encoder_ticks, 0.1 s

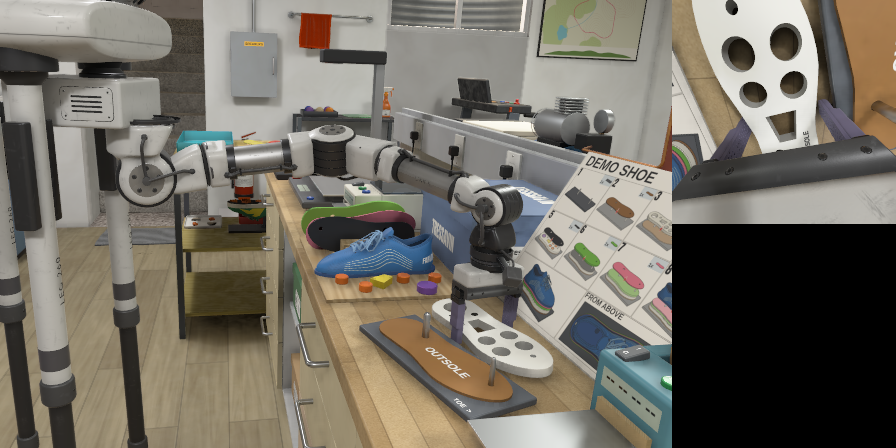R joints -20 99 103 67 -103 -81 22, 863 -140 13, 0 -1 -100, -92 -39 0, 92. Torso joints 685. Base. Camera 626 -1043 445, -2 96 -27, 100 4 4
1818,3171,3219,2815,871,1123,2293,92,685,0,0,2048

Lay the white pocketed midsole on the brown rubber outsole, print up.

1824,3167,3218,2793,873,1118,2308,109,685,0,0,2048
